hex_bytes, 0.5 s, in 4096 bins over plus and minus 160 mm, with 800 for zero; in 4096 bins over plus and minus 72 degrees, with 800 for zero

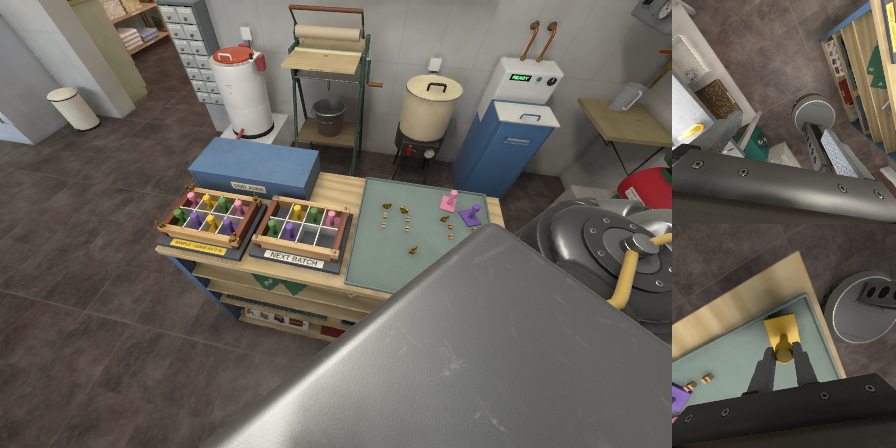R 457 671 301, 0 100 0, -44 0 -90, 24. L -603 248 -64, 0 100 0, 81 0 59, 110. Base. Head -36 53. Camera 1606, 0 80 61, 100 0 0

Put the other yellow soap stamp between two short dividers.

7BB80065C8008007DDD66800800800800800800000800800800800800
